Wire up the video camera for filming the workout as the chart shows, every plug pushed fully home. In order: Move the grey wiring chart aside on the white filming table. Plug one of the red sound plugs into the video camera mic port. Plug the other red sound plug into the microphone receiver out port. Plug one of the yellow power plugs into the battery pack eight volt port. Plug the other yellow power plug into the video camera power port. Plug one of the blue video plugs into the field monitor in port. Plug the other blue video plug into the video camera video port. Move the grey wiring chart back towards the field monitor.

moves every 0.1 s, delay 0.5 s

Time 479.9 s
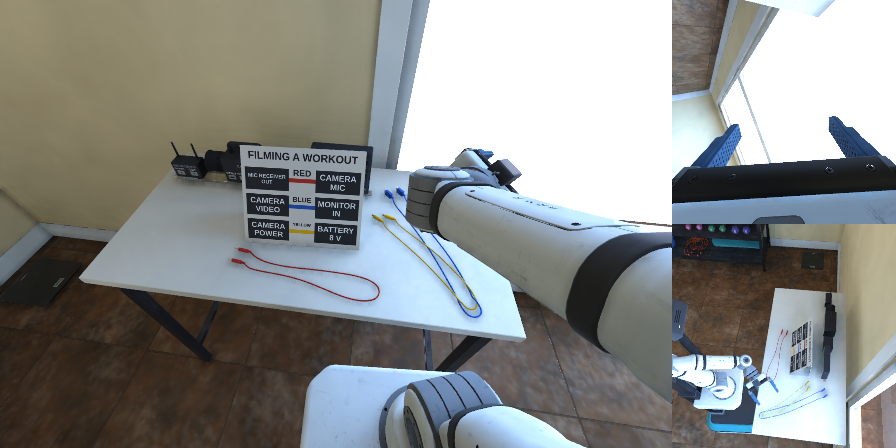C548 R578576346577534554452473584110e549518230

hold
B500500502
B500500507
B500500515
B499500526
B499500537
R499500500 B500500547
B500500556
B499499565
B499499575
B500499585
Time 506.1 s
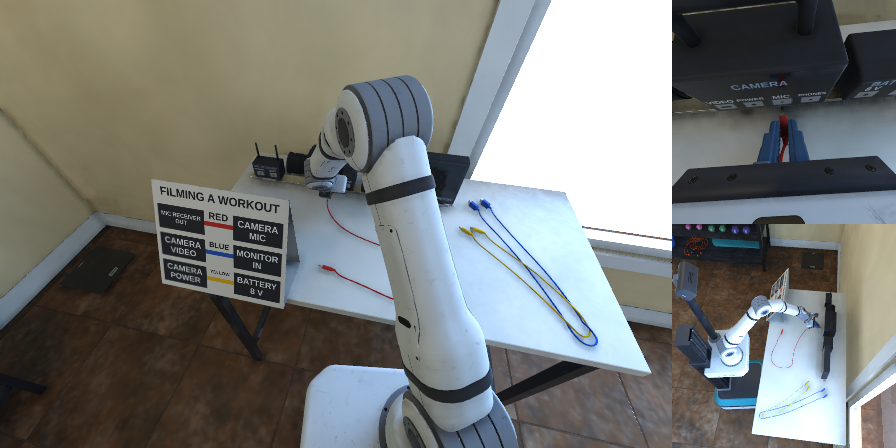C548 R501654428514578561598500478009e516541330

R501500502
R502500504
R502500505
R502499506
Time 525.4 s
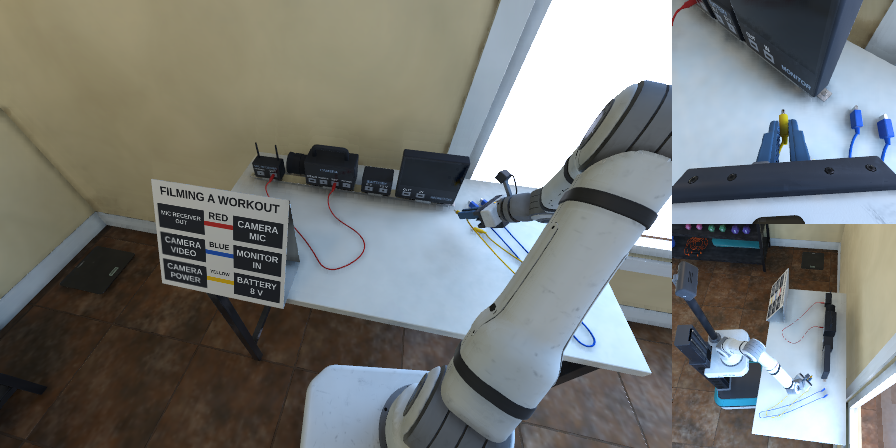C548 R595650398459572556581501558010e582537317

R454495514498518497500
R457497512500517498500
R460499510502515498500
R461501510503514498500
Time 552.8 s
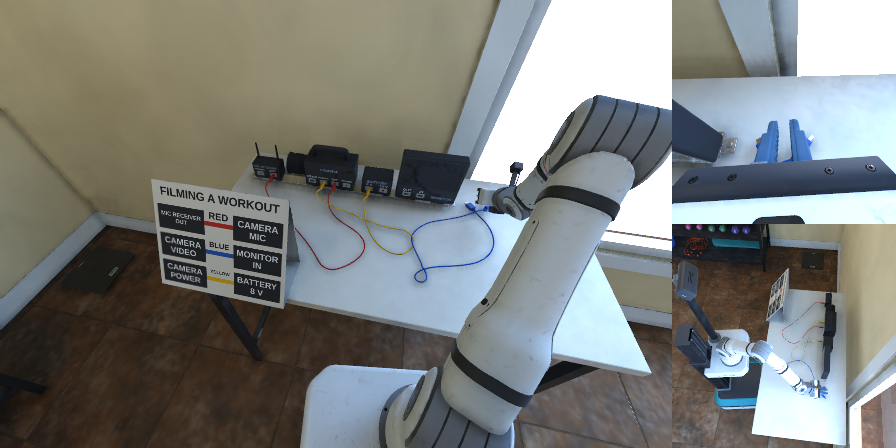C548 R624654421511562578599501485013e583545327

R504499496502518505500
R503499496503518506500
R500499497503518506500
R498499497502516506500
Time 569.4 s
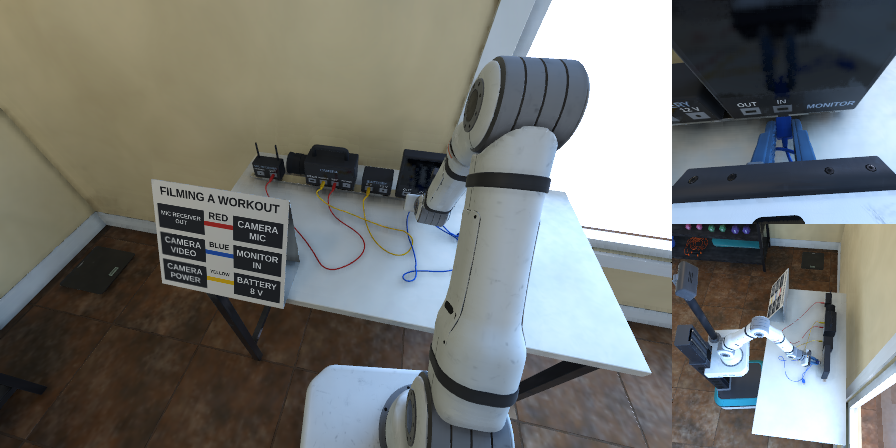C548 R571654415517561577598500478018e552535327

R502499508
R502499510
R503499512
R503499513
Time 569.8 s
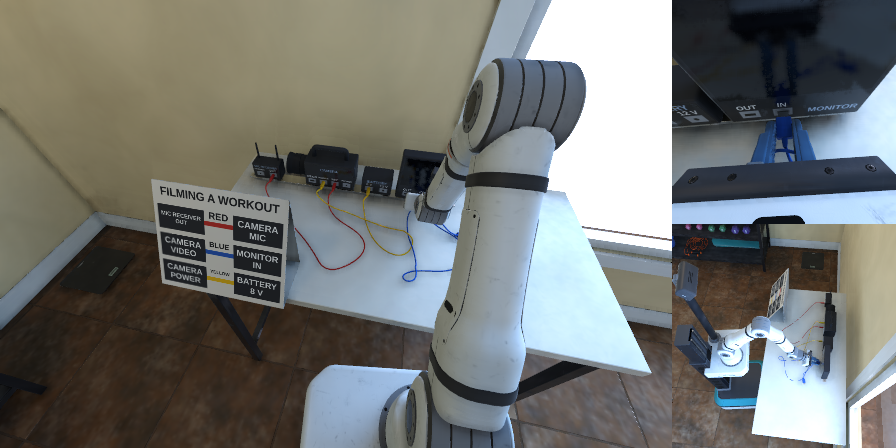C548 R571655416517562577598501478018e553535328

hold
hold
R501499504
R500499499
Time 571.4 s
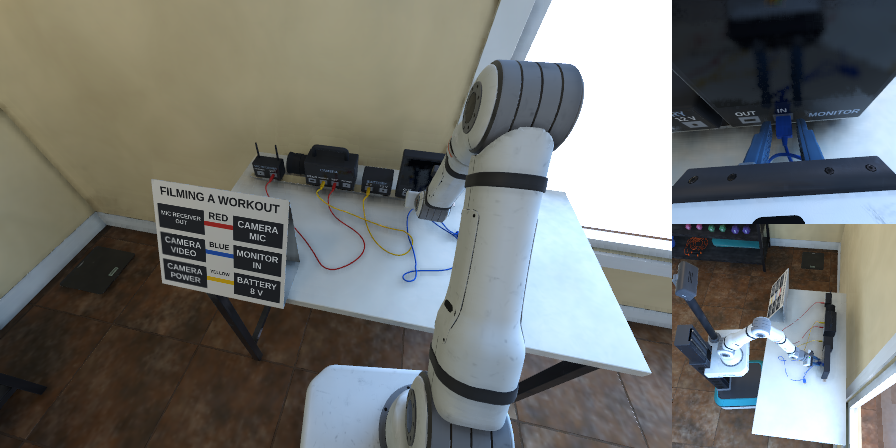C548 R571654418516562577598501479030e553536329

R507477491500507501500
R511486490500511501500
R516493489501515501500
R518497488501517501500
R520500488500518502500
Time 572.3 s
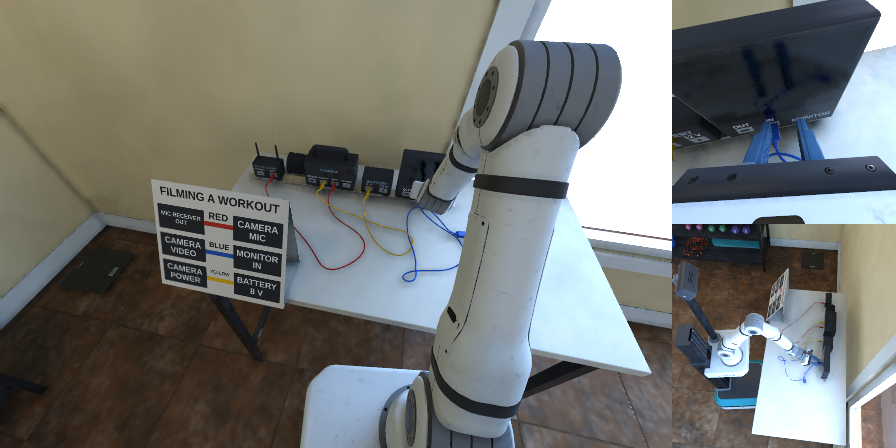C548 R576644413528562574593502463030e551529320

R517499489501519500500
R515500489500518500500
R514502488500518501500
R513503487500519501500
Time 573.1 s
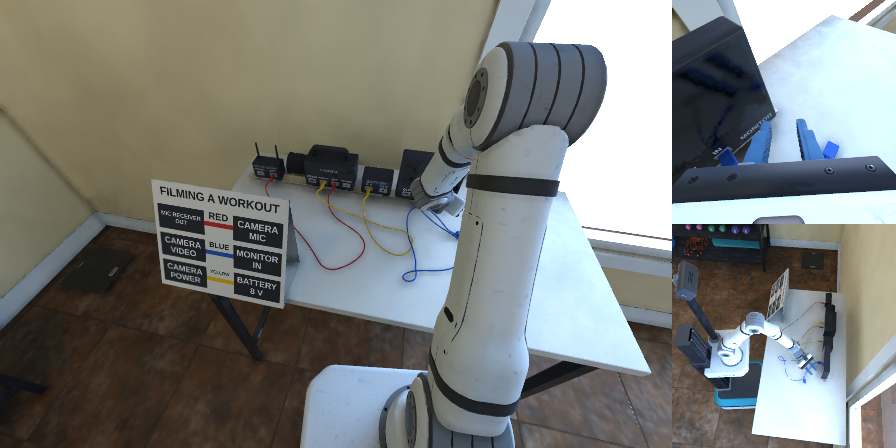C548 R592643403560562550560506420030e549530321

R504513485497517502500
R503513486497515502500
R502511488497513501500
R501509490497510501500
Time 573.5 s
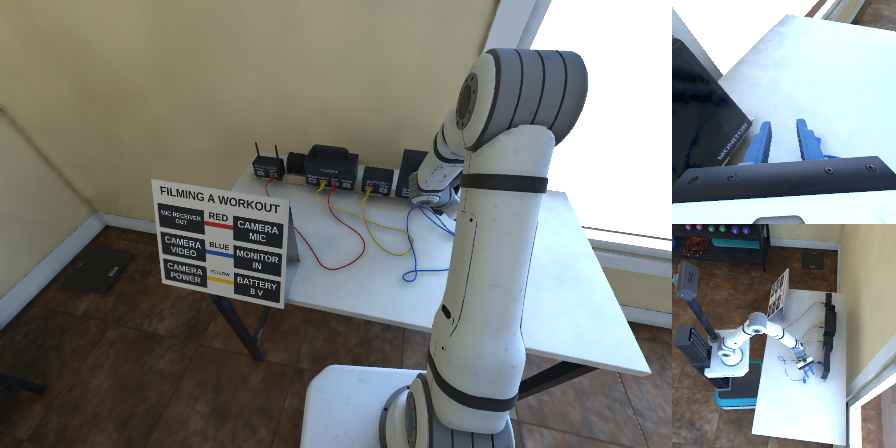C548 R597646397571563531535506407030e549532325

R500506494498506501500
hold
R500500499500501500500
R500499500
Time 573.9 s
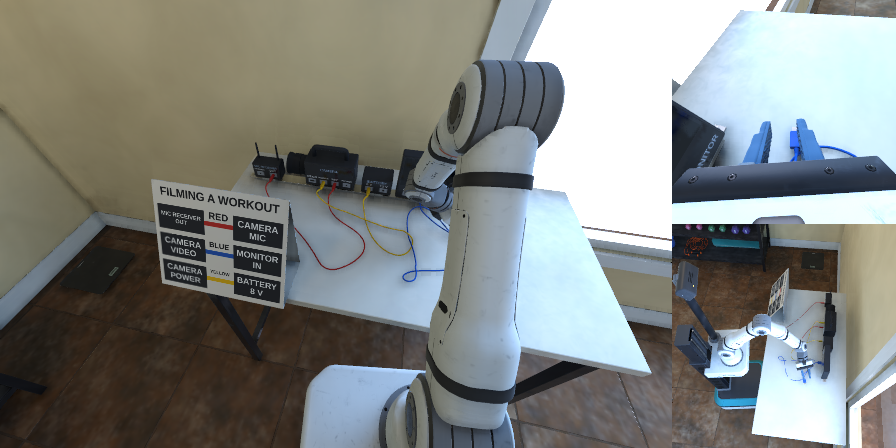C548 R599651391574566510511503401030e549537330

hold
R501503500500499502500
R503509500500498506500
R505513500500498509500
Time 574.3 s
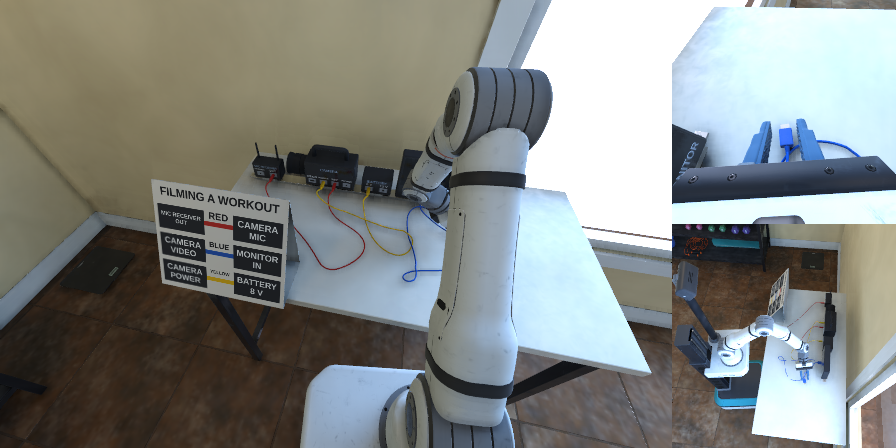C548 R599654388574567500501500400030e549539332

R505515500500498510500
R503515500500498508500
R501514500
R500512500
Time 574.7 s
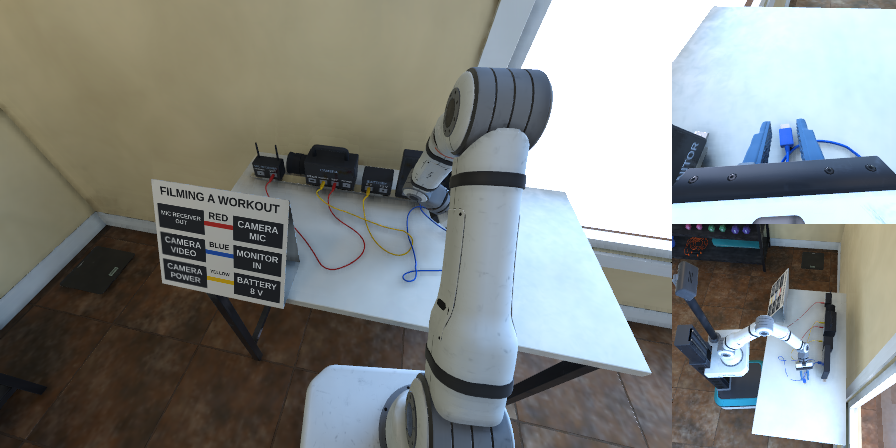C548 R599654388573568500501500400030e549539332

R500508500
R499504500
R496503500
R493503500
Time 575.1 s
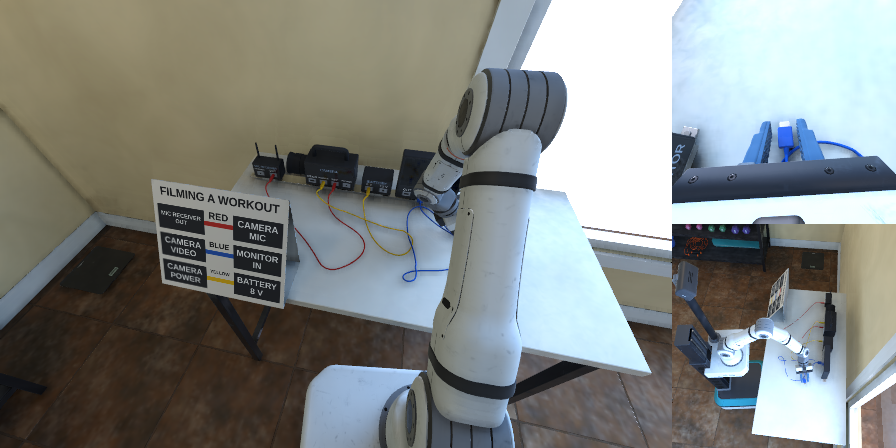C548 R601661388564577502504500400030e553540333

R490503499
R491503499500500502469
R493503499500500502500
hold
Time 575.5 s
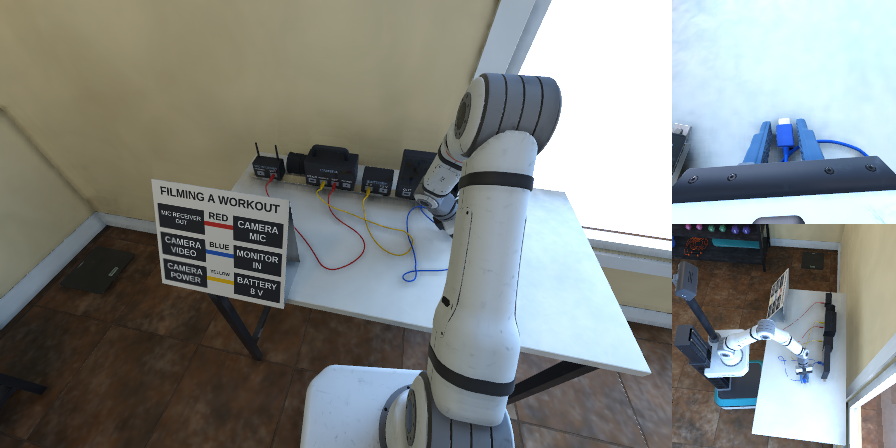C548 R601664388564577502504500400030e554541335

hold
hold
hold
hold
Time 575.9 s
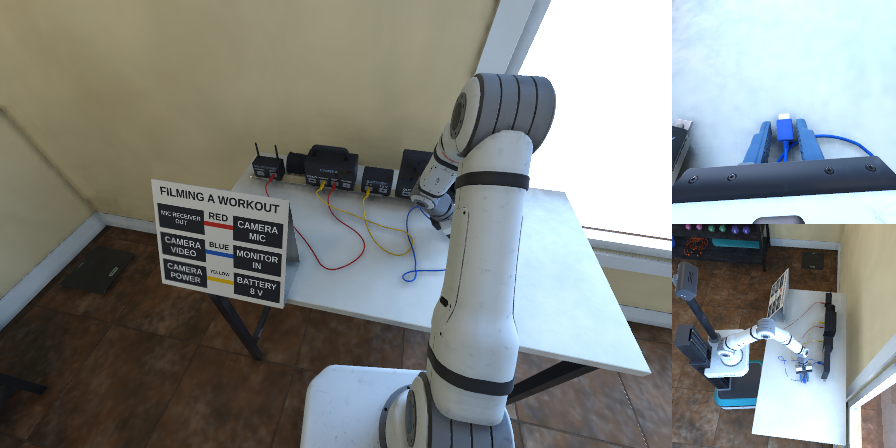C548 R599664388565576503504500400029e552542335

hold
R496489502500499501500
R493475505500497501500
R486469509501494500500
R477473514501490499500
R468479521501486499500
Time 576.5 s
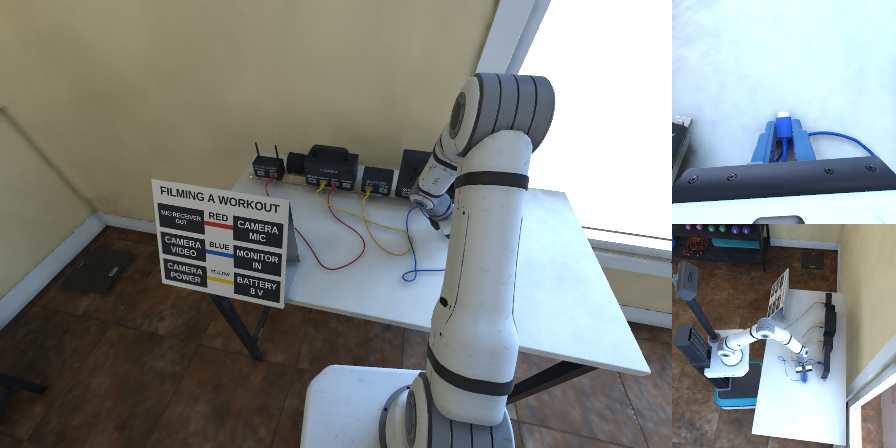C548 R599664388564577502504500400018e552541335

R462482524502484499500
R458484525502483499500
R455486525502483499500
R453488524502483499500
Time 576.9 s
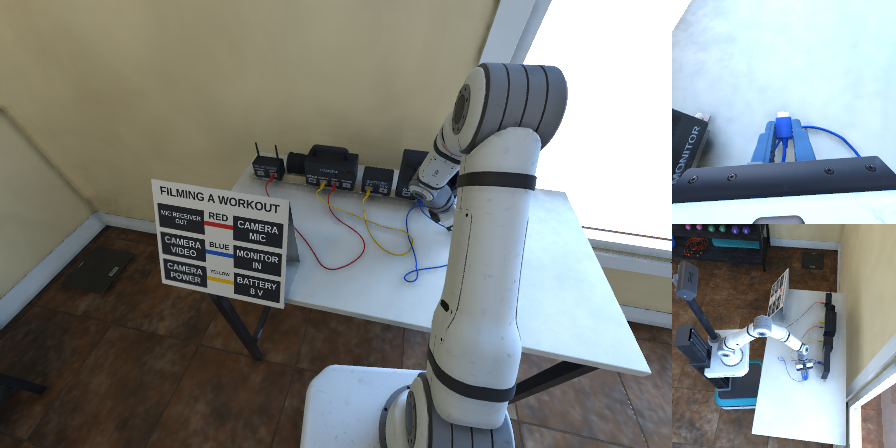C548 R595656390563577506509501400018e550536330

R452490523502482499500
R451493522501482499500
R450495521501483499500
R449496520501484499500
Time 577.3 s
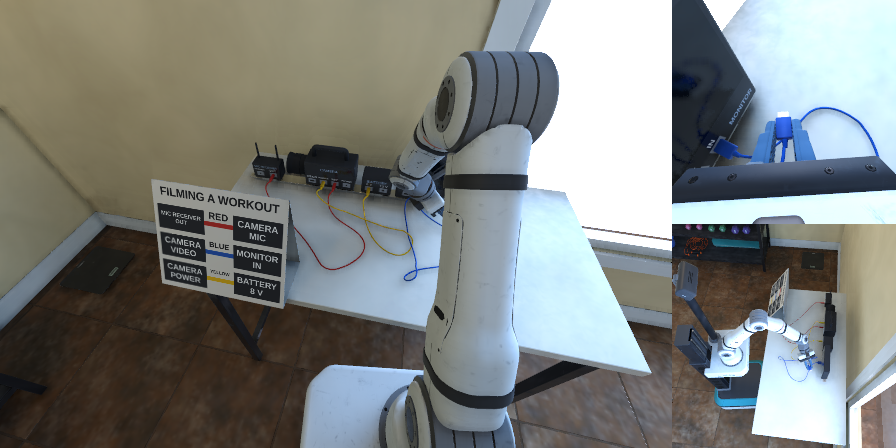C548 R580647400562576522531502405018e542532325

R448496518501484499500
R448497517501484499500
R449498517502484500500
R448500516502484500500
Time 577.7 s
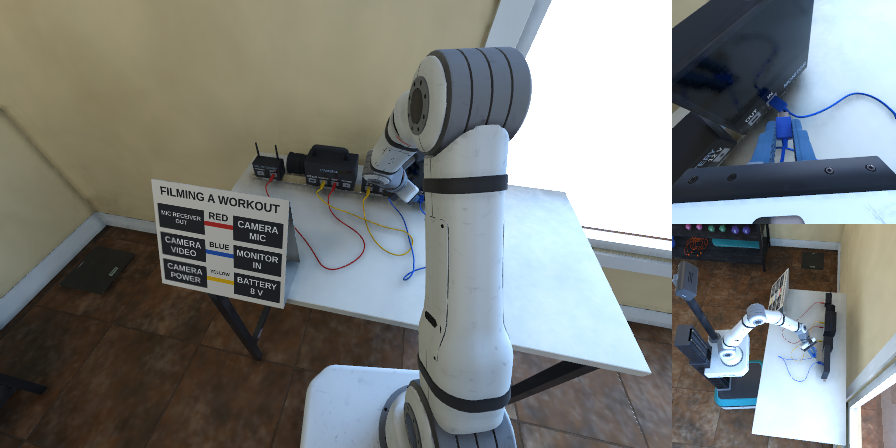C548 R559643410555574539554503416018e534531323

R448500515501485499500
R447501515501485498500
R447501514502485499500
R448502513502485499500
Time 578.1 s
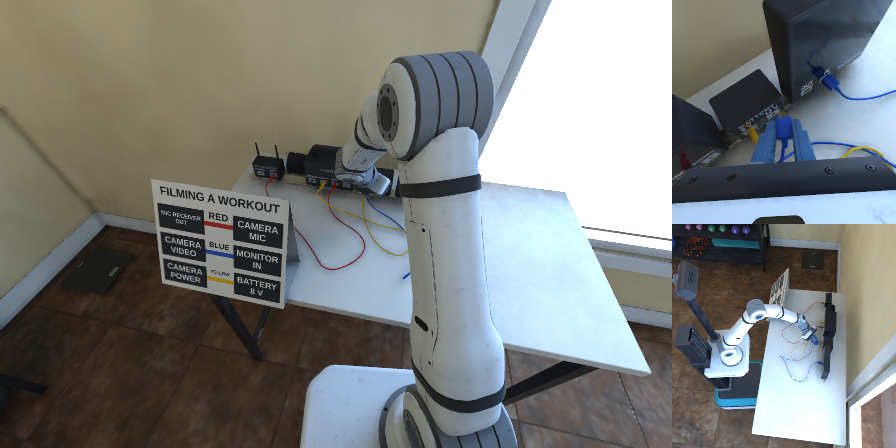C548 R536641418546572552573503431018e526533323

R449501512502486498500
R453502511502487498500
R458502509502488498500
R468501506501491499500
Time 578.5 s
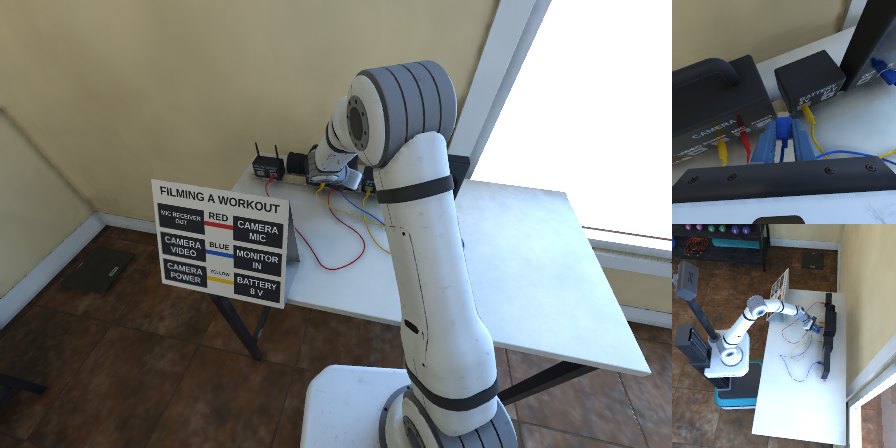C548 R514642425534571562586503450018e518536325

R477500504501493499500
R487500502
hold
hold
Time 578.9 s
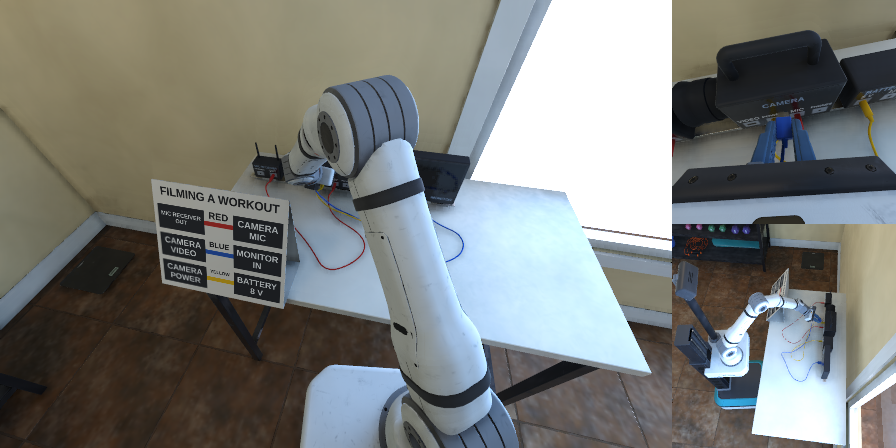C548 R492643430522568570595501469018e510540326

hold
hold
R500512501
R500523502501500500500
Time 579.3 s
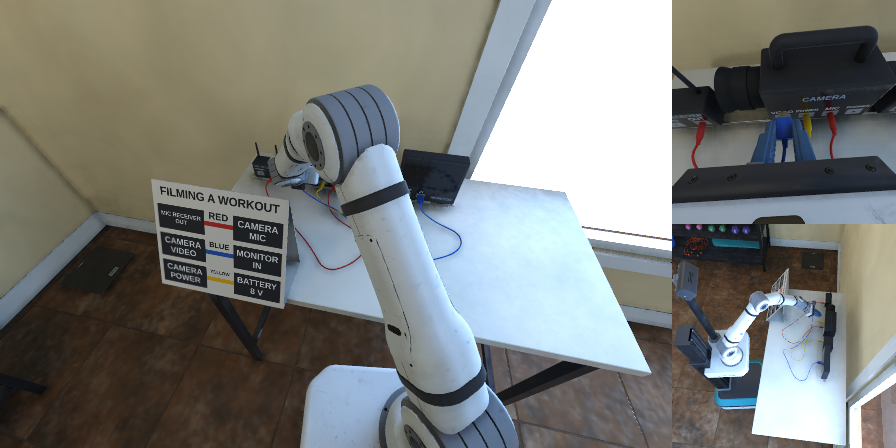C548 R481643432516567573598500479018e506543327

R500525504
R501520503501500500500
R501514503
R501509504
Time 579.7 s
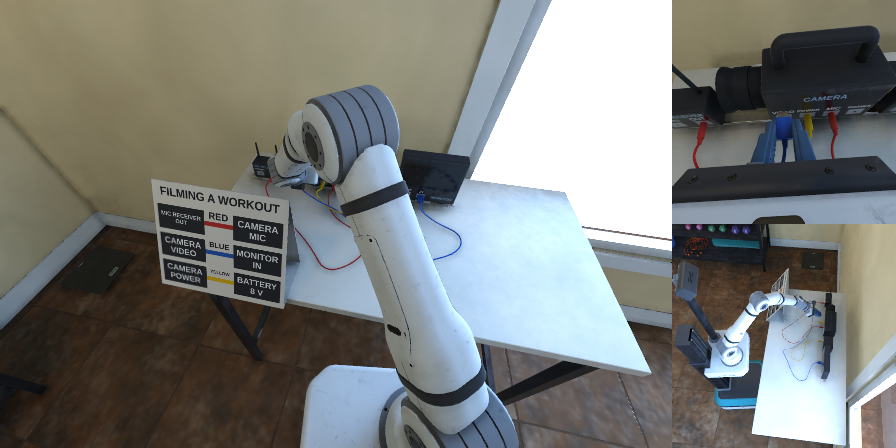C548 R481643432516567573598500479018e506543327

R501505505
R501501505
R501499506
R501499506
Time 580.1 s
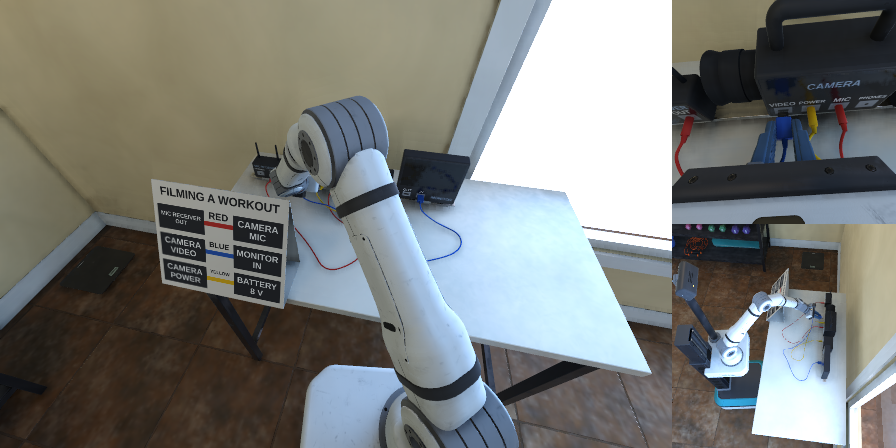C548 R481653434516566573598500479018e504548331

R501499507
R502499510
R503499512
R503499512
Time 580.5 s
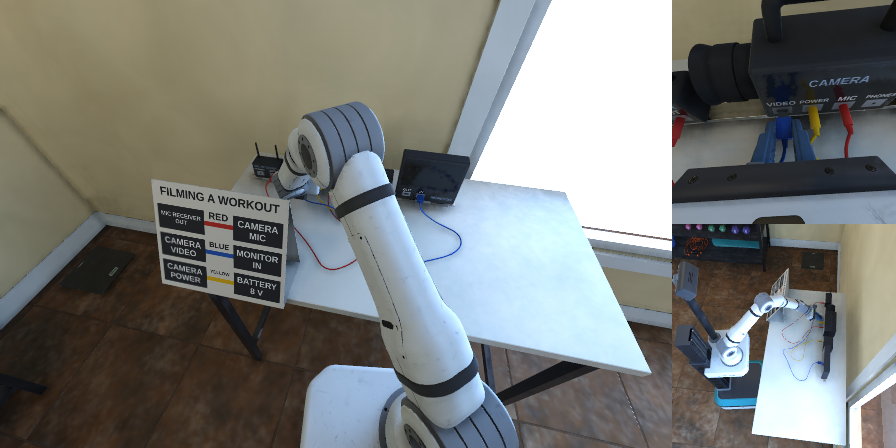C548 R482655436516566574598500479018e503551333

R502499509
R502499509502500499500
hold
hold
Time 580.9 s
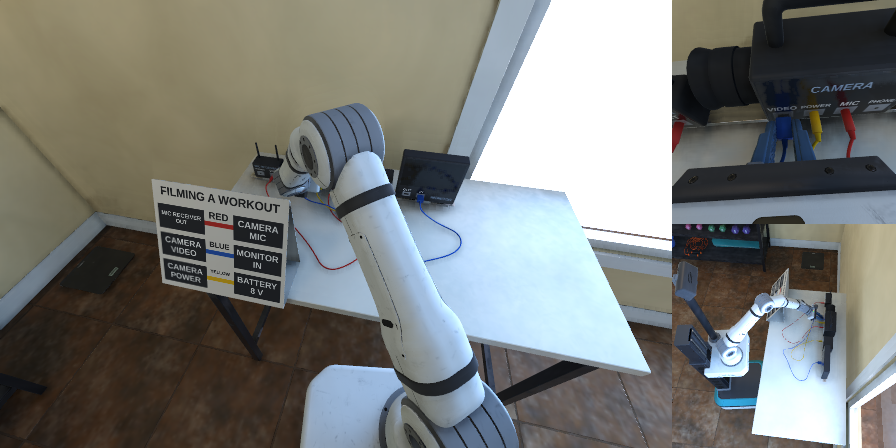C548 R482655438516567573598500479018e504552335

R501499504
R501499499
R500499498
hold
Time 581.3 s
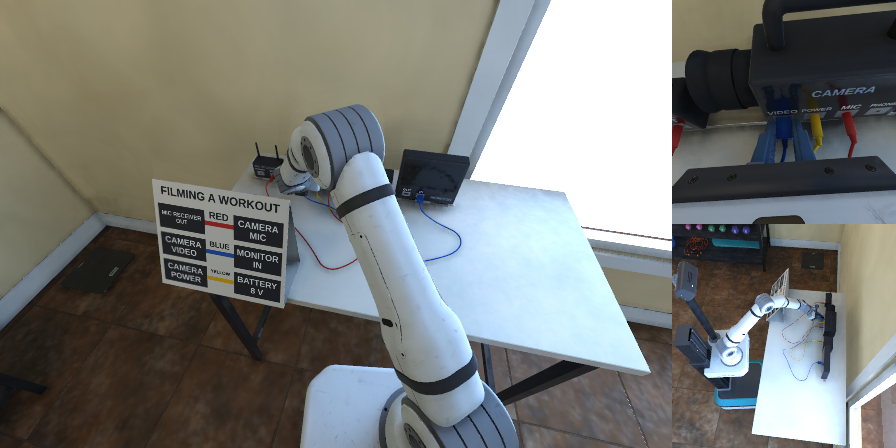C548 R482655439516567573598500479018e504552336

hold
R500499499500500500512
hold
hold
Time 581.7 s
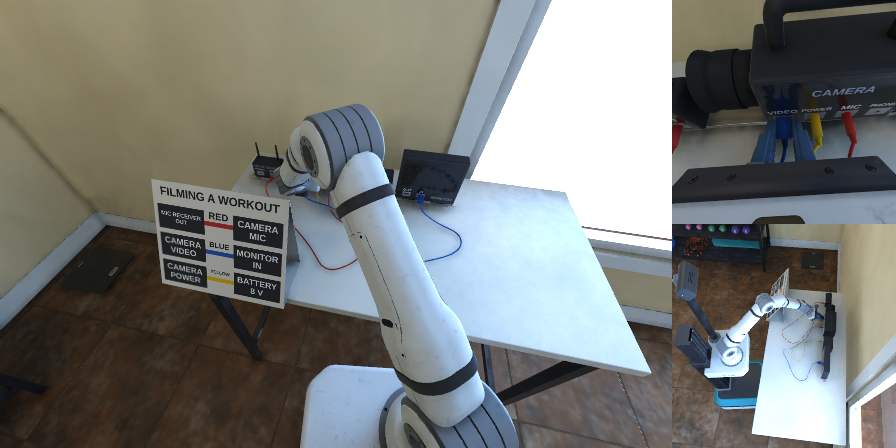C548 R482655438516566573598500479018e504552334

hold
R500500499
hold
R499492499
R498478497500499500500
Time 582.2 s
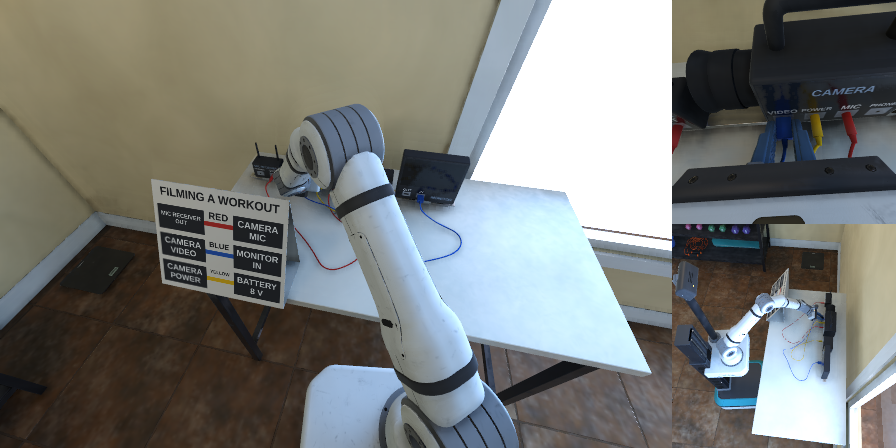C548 R482655438516566574598500479022e504552334

R493470496501495501500
R488470496501491501500
R481475497501486501500
R475478496502481502500
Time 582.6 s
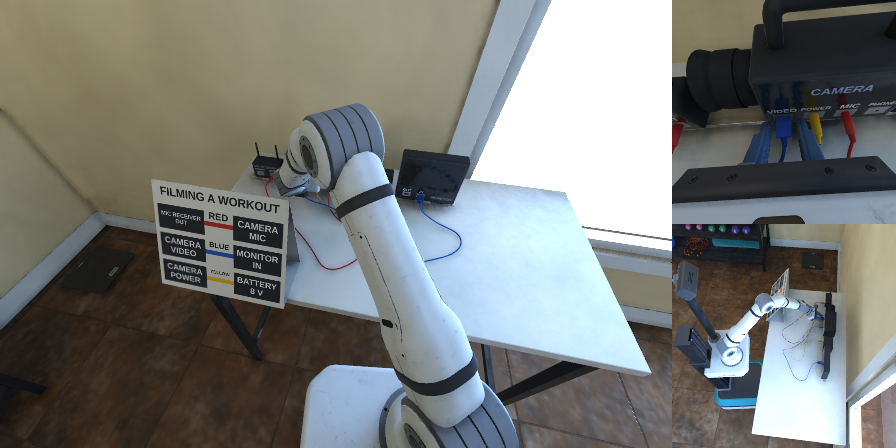C548 R482655438516566574598499479030e504552334

R472480493501478502539
R470480490500476502500
R470480487498475501500
R470479484497475500500
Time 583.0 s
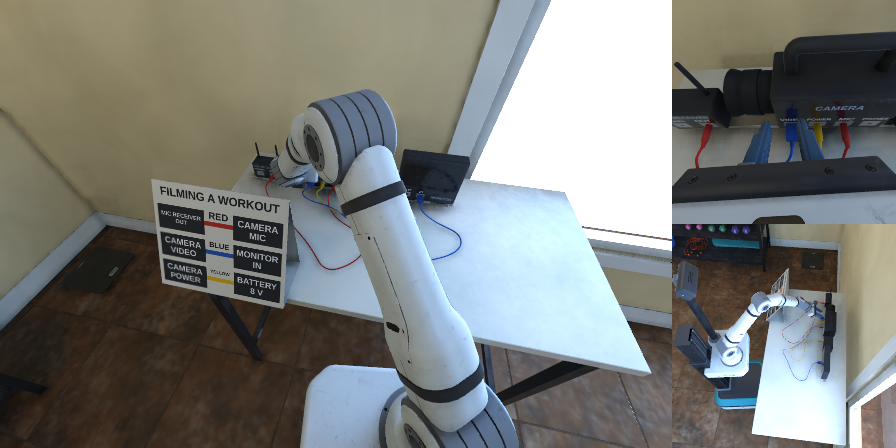C548 R478643437508565576599501488030e506545329

R470476482497476499500
R472476479495477498500
R474475475493477496500
R476474472492478493500
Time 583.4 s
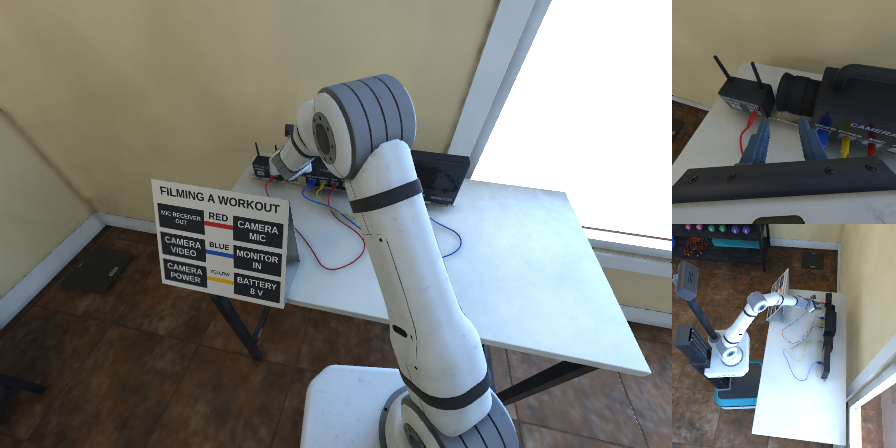C548 R466635433481564575598503522040e510539325

R477473469492478491500
R480473466491479489500
R483473464490481488500
R485473462490483486500
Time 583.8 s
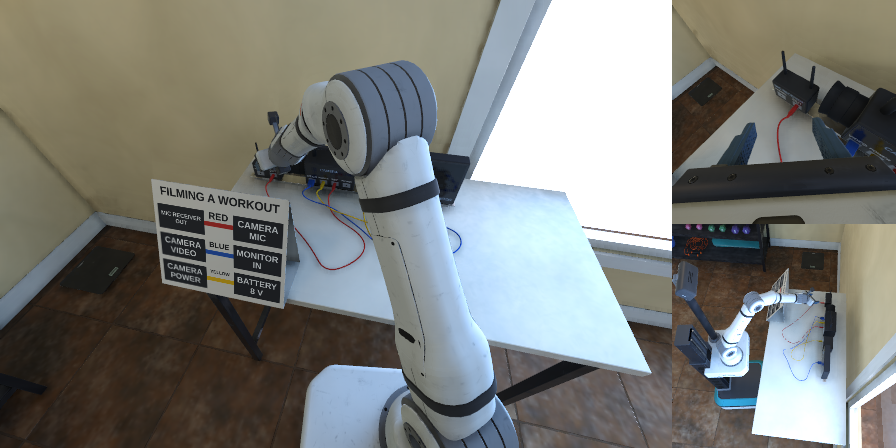C548 R453625425459569560584503554069e513534320

R487474460490483485500
R488476459490484484500
R490479459490484484500
R492482458489485484500
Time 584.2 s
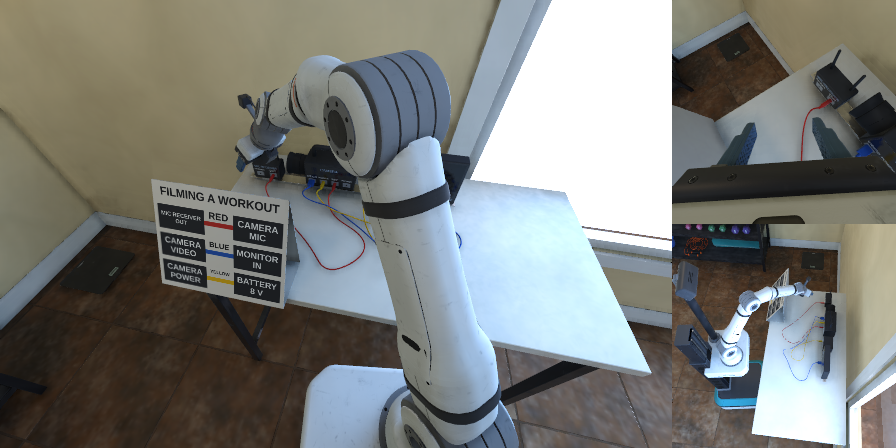C548 R444614411455581536563501577069e513530314

R493486459489486484500
R494489463490488485500
R496493469492490488500
R497495476493492491500
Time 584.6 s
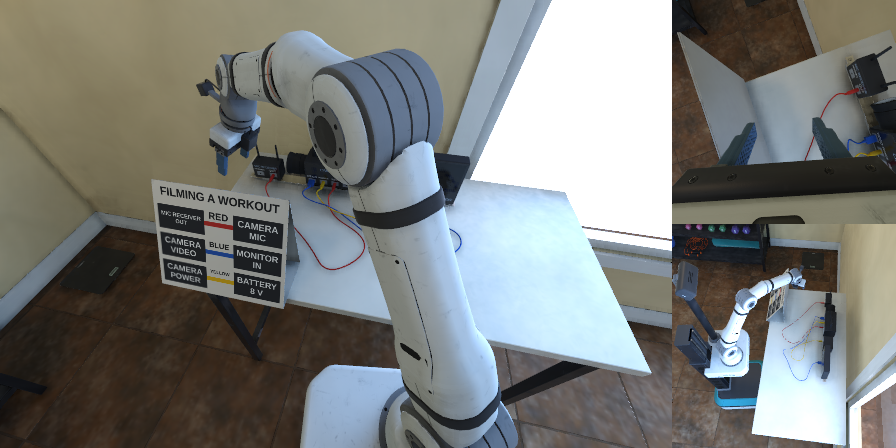C548 R439603394469594514543501590069e510529310

R498497484495495494500
R498499493498498497500
hold
hold
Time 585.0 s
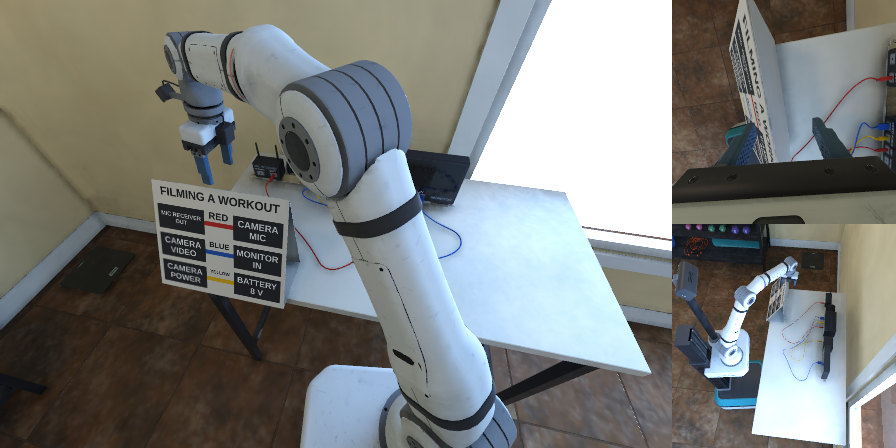C548 R437597377490599496526507596069e504531309

hold
R500513501493500501500
R500527502487500503500
R499537502484501503500
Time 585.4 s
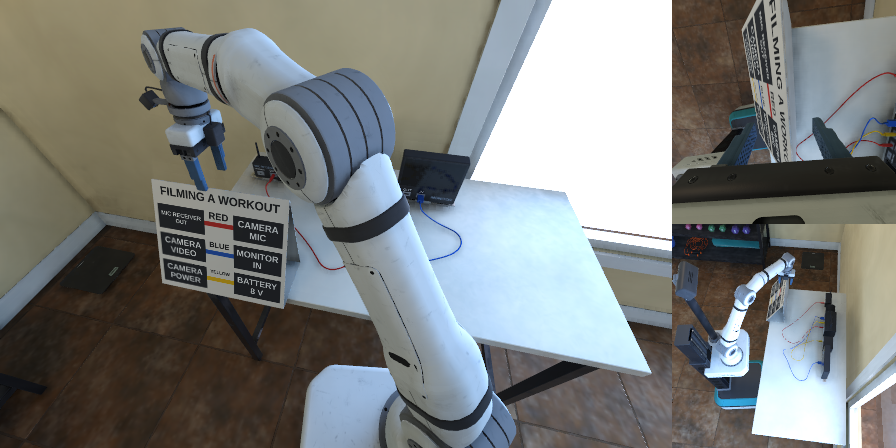C548 R436596372498600491521510597069e501532308

R499538498485500503500
R499533494490500503500
R499527492495500502500
R499517493
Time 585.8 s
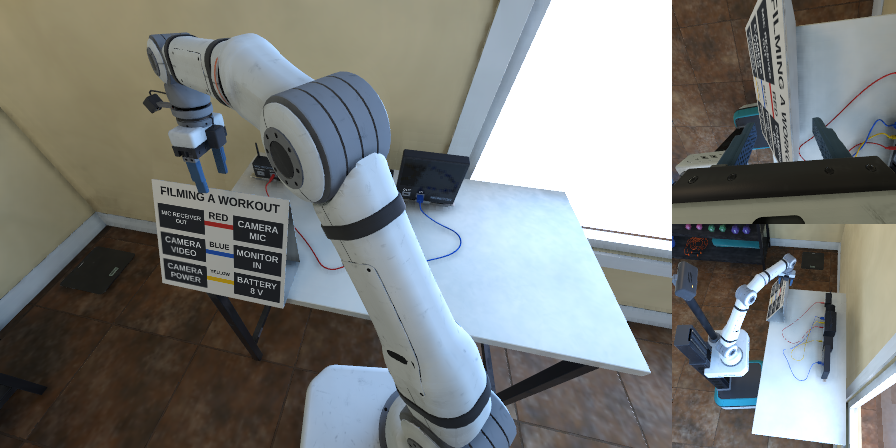C548 R436600372497599484521516596069e500534310

R499509496
R499504498
hold
hold
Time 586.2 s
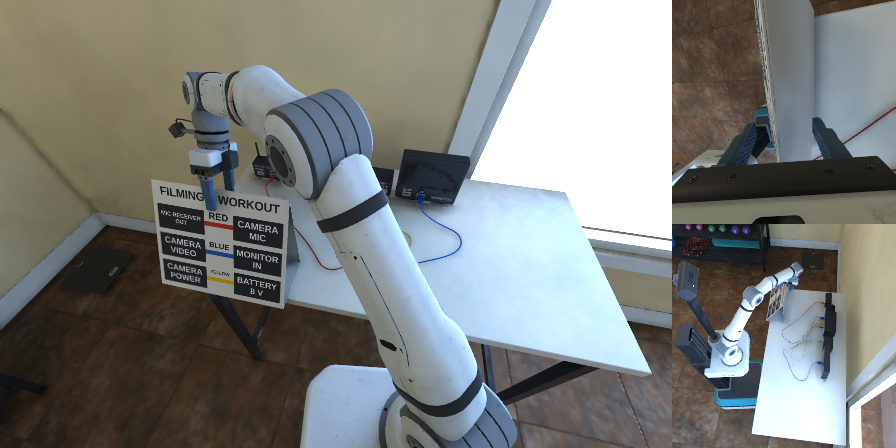C548 R436615371492594466520534592069e497541318

R500499500500500500460
R500499501500500500460
R500500500500500500460
hold
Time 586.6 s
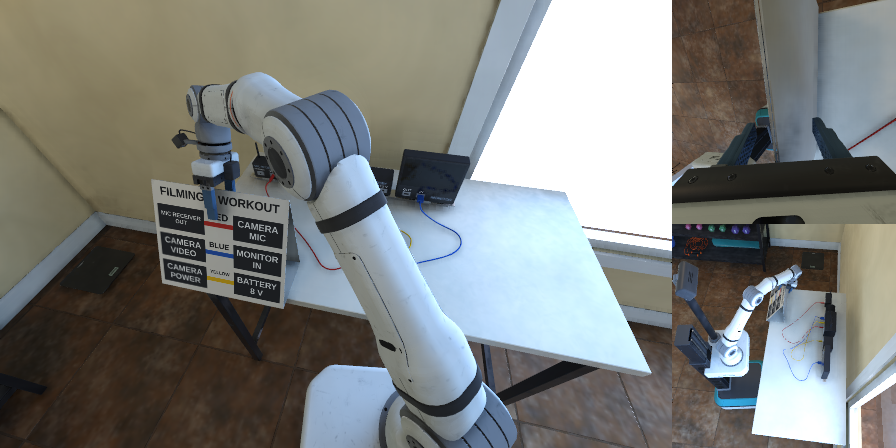C548 R435619369492594466520535591069e497541318

R500500500500500500460
R500499500500500500460
R500500500500500500460
R500500500500500500465
hold
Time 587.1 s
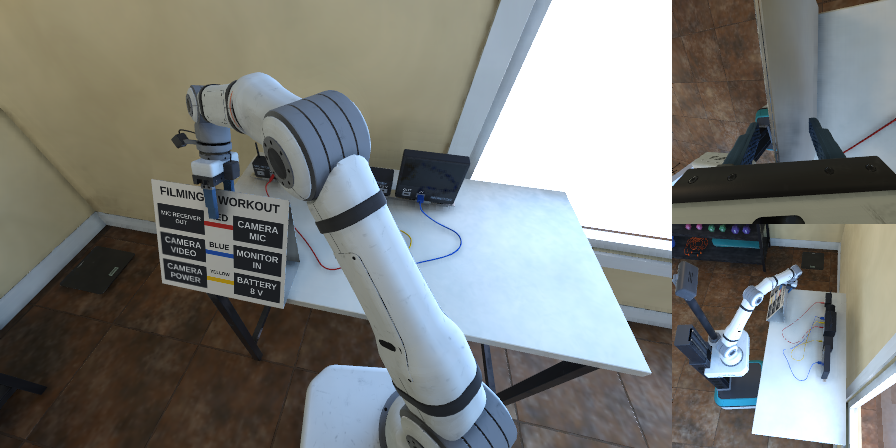C548 R435619369492594466520535591056e497541318

hold
R500486500
R501474500
R503468500
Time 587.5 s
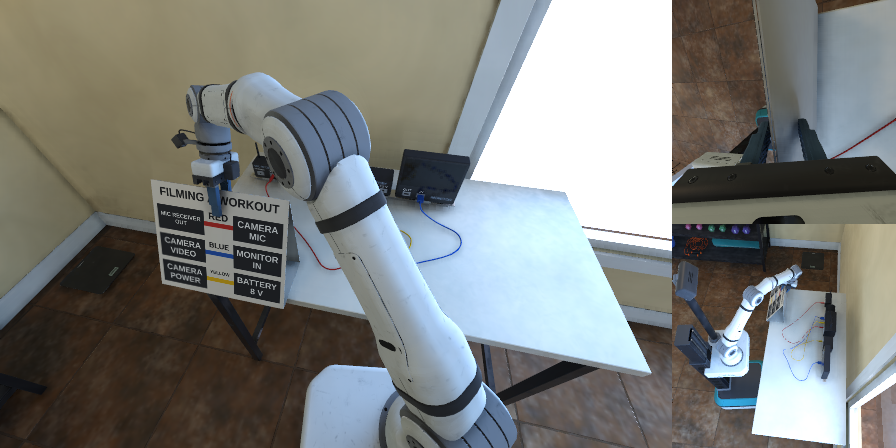C548 R435619369492594466520535591034e497541318

R506470501
R515477504
R525483506
R537490508
R545495510
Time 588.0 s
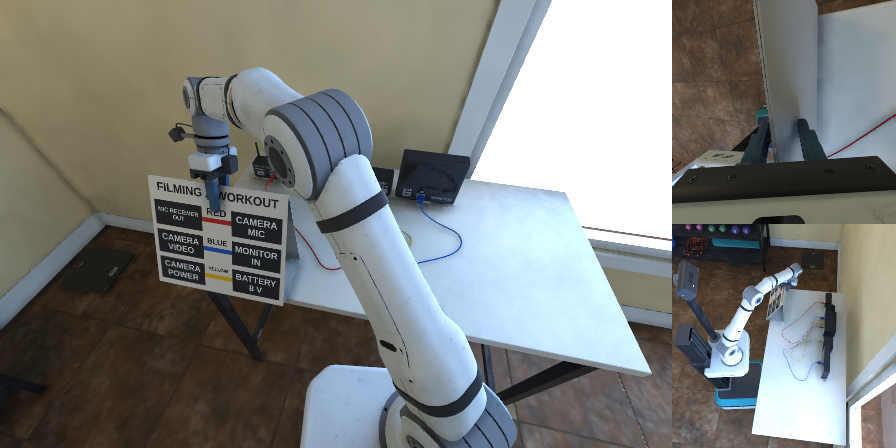C548 R435614369492594466520535592034e497540318

R550498511500499500500
R551498511
R551498511499499499500
R551499511499499499500
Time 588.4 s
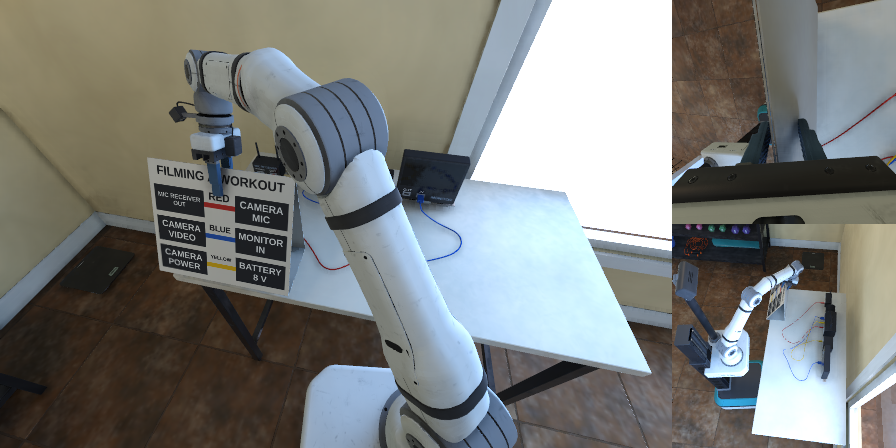C548 R442604371492594466520535592034e502537316

R551499512
R551499511500499500500
R551498511
R551498511
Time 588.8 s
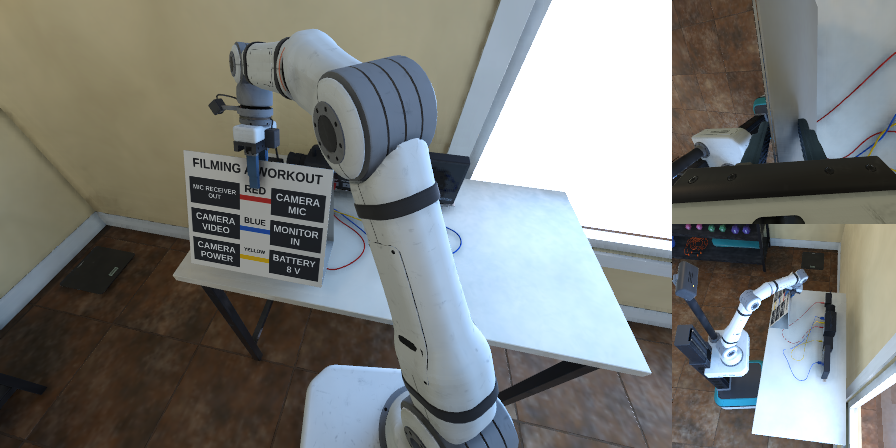C548 R462603376492594466519535592034e512531315

R551499511
R551499511500499500500
R550499512
R551499512500499499500
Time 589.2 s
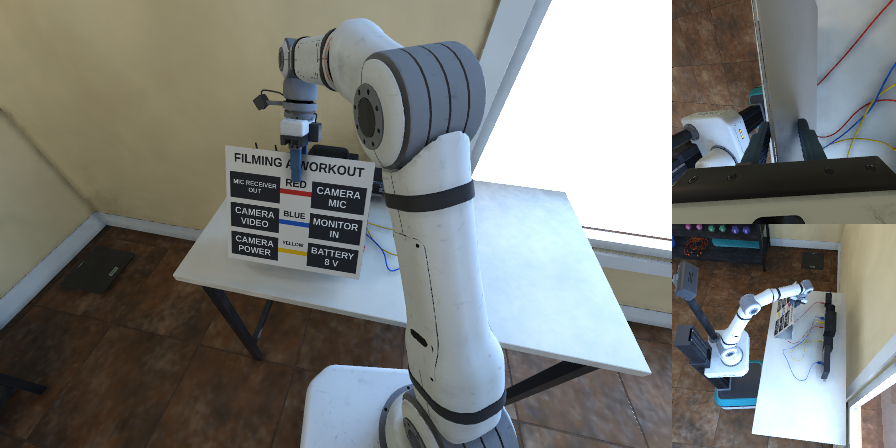C548 R484602380493593465518536592034e521528315

R551499511
R550498511
R548499511500499500500
R545501510
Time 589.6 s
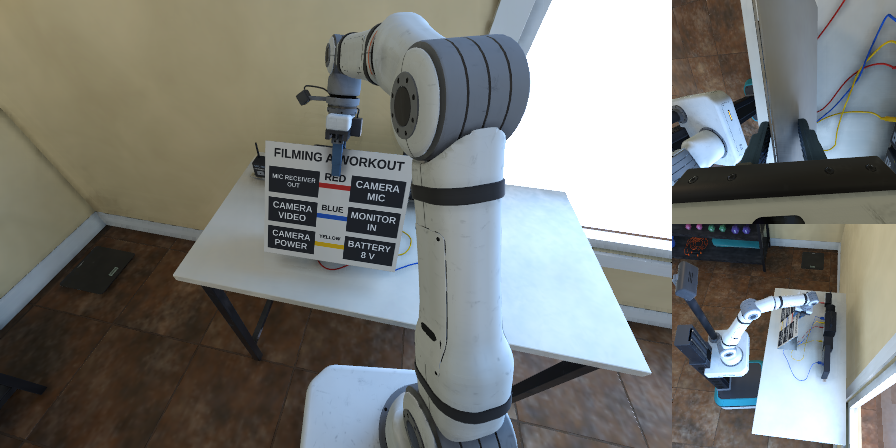C548 R507602385493593465517535592034e530527316

R537505507
R527509505
R515513503
R507516502
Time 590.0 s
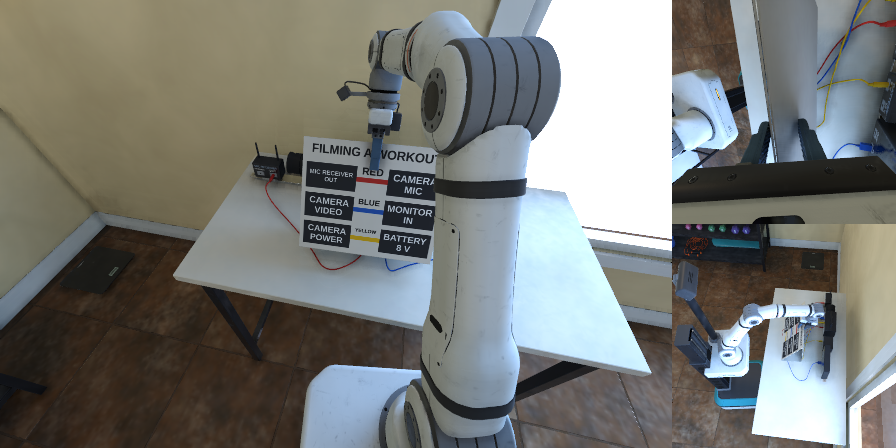C548 R529602390494594465516535592034e538528319

R502518500
R500518499
R500517500
R500515500
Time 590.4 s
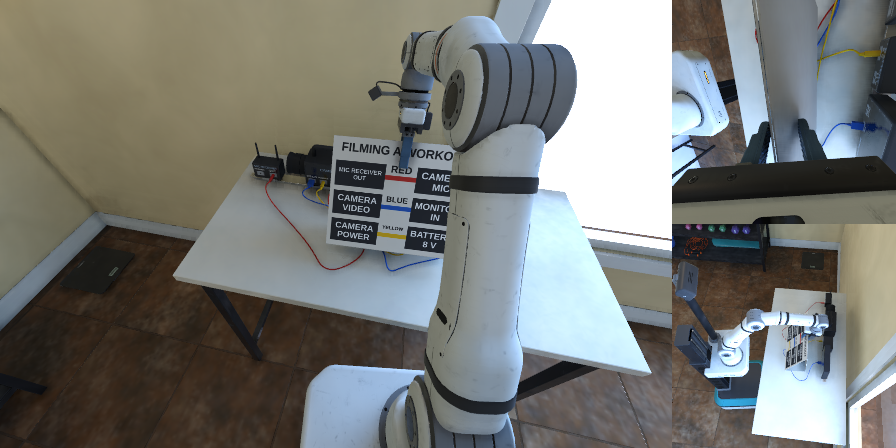C548 R545604394494594465515535592034e544530322

R500512500
R500508499
hold
hold
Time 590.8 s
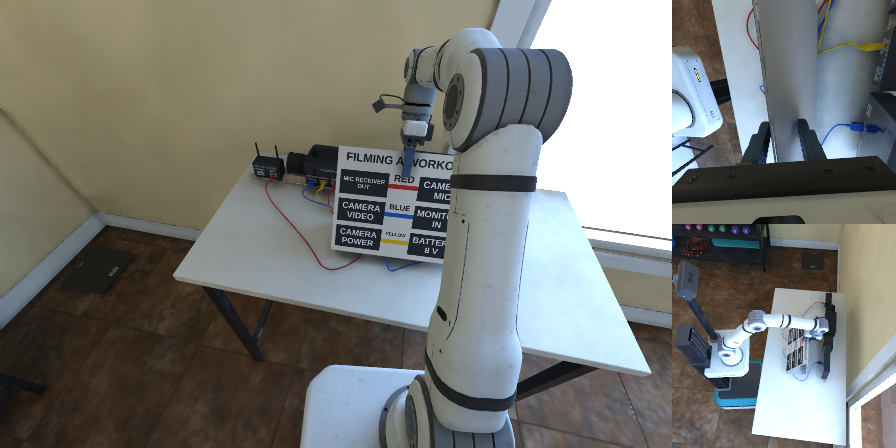C548 R547612394494594465515535592034e545532324

hold
R499502500500500500532
hold
hold
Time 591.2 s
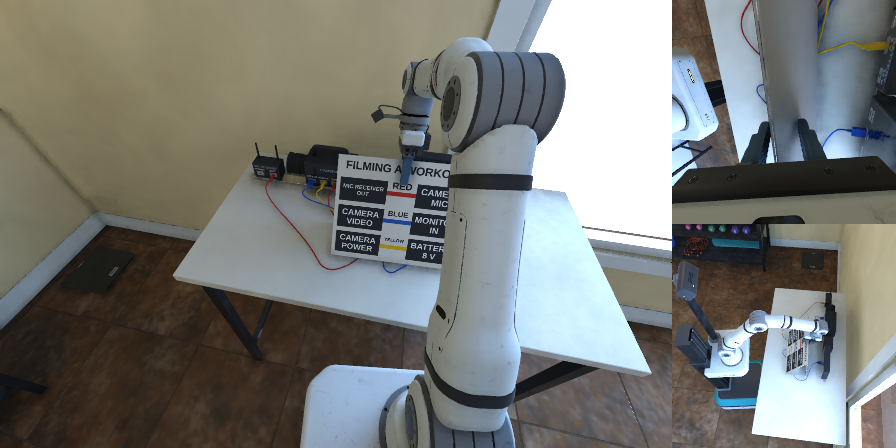C548 R547617394494594465515535592034e545533326

hold
hold
hold
R500497501
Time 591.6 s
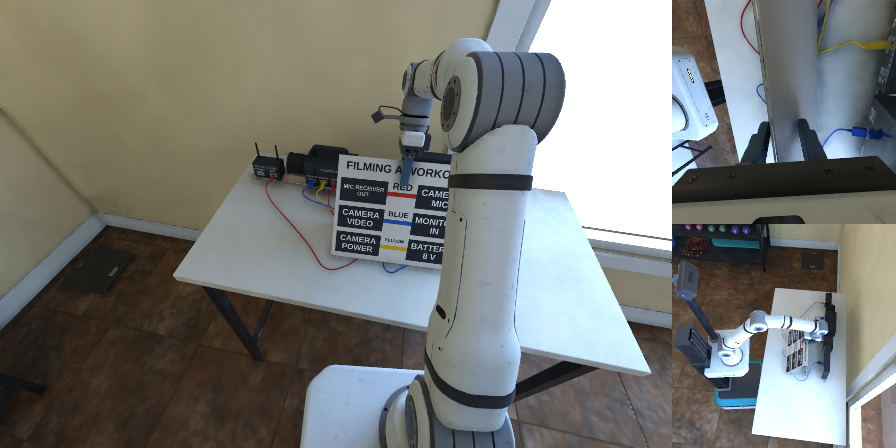C548 R547618394494594465515535592039e545533326

R501485505
R502472510
R502466513
R502466512501500500500
